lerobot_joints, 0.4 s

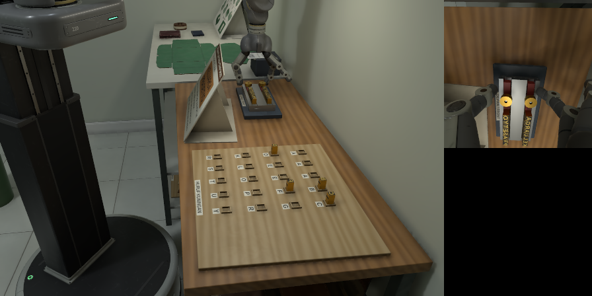R joints -53 67 13 74 -31 48 28, 372 571 885, 0 -1 -100, 85 53 -1, 78, tips 0 -54 176, 30 124 157, 0 48 178, -30 124 157. Torso joints 934. Base. Camera 842 -622 1372, -38 76 -53, 89 45 0
{"j1.pos": -53.0, "j2.pos": 67.0, "j3.pos": 13.2, "j4.pos": 74.3, "j5.pos": -31.1, "j6.pos": 48.0, "j7.pos": 27.9, "grip.pos": 51, "thumb_x.pos": 0.0, "thumb_y.pos": -53.6, "thumb_z.pos": 175.8, "index_x.pos": 30.3, "index_y.pos": 124.3, "index_z.pos": 156.9, "middle_x.pos": 0.0, "middle_y.pos": 47.6, "middle_z.pos": 177.8, "ring_x.pos": -30.3, "ring_y.pos": 124.5, "ring_z.pos": 156.6, "t1.pos": 934.3, "forward.pos": 0.0, "left.pos": 0.0, "turn_left.pos": 0.0}

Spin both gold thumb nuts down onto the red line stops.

{"j1.pos": -49.6, "j2.pos": 65.8, "j3.pos": 12.8, "j4.pos": 76.8, "j5.pos": -30.6, "j6.pos": 46.1, "j7.pos": 25.8, "grip.pos": 49, "thumb_x.pos": 0.0, "thumb_y.pos": -49.5, "thumb_z.pos": 175.8, "index_x.pos": 30.3, "index_y.pos": 123.7, "index_z.pos": 157.5, "middle_x.pos": 0.0, "middle_y.pos": 47.6, "middle_z.pos": 177.9, "ring_x.pos": -30.3, "ring_y.pos": 124.3, "ring_z.pos": 157.1, "t1.pos": 934.2, "forward.pos": 0.2, "left.pos": 0.0, "turn_left.pos": 0.0}
